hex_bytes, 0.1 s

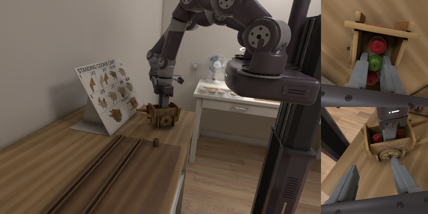R 34 294 1104, 28 65 -71, -93 0 -37, 60. L 36 356 976, 0 100 1, 36 0 -93, 25. Base. Camera 432, 2 33 94, 100 -7 0

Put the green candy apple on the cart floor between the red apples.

8008008008008008005D78008008007FB8017F2AD0800800800
